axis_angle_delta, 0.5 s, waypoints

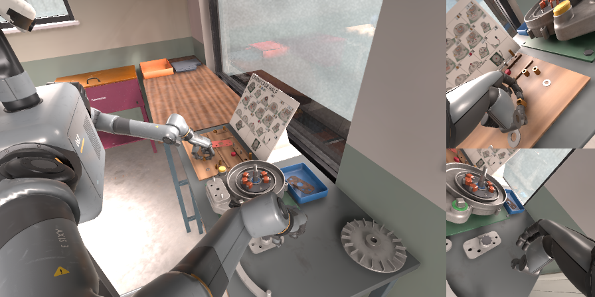R 531 -253 131, 0 -2 -100, 91 42 -1, 29, tips 17 24 124, 26 70 125, 6 70 125, -13 40 66. L 470 313 13, 0 0 -100, -97 24 0, 2, tips 17 -32 108, 25 -56 109, 6 -44 68, -13 -40 61. Base. Camera 286 -575 702, 24 78 -58, 93 -35 -8

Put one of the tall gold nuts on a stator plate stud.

right position: 0.0 0.0 0.0; gripper: 3.0; thumb: 0.0 0.0 0.0; index: 0.0 0.0 0.0; middle: 0.0 0.0 0.0; ring: 0.0 0.0 0.0
left position: 1.7 -3.2 3.5; gripper: 0.0; thumb: 0.1 -0.3 -0.1; index: 0.0 0.3 -0.1; middle: 0.0 0.0 -0.1; ring: 0.0 -0.1 -0.1
base: 0.0 0.0 0.0
